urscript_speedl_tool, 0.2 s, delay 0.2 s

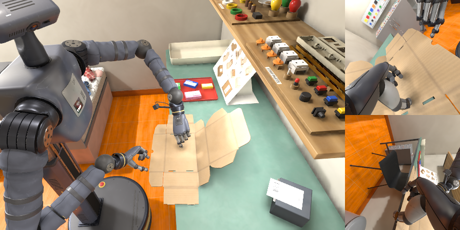R -155 813 564, 70 71 -1, 3 -2 100, 32, tips 15 14 125, 15 80 125, 6 43 74, -10 40 66, -22 39 60. L 10 797 680, 19 98 -1, 0 1 100, 38, tips 13 -10 124, 15 -82 125, 6 -44 73, -10 -41 65, -22 -39 59. Base. Camera 1664, -3 68 74, 100 4 0

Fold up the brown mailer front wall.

speedl(in_tool([-0.090, 0.000, -0.013, 0.00, 0.04, 0.00]), a=5) # right
rq_move(169) # right
set_thumb([0.000, 0.000, 0.000]) # right
set_index([0.000, 0.000, 0.000]) # right
set_middle([0.000, 0.000, 0.000]) # right
set_ring([0.000, 0.000, 0.000]) # right
set_little([0.000, 0.000, 0.000]) # right
speedl(in_tool([0.000, 0.000, 0.000, 0.00, 0.00, 0.00]), a=5) # left
rq_move(160) # left
set_thumb([0.000, 0.000, 0.000]) # left
set_index([0.000, 0.000, 0.000]) # left
set_middle([0.000, 0.000, 0.000]) # left
set_ring([0.000, 0.000, 0.000]) # left
set_little([0.000, 0.000, 0.000]) # left
set_base([0.000, 0.000, 0.00])
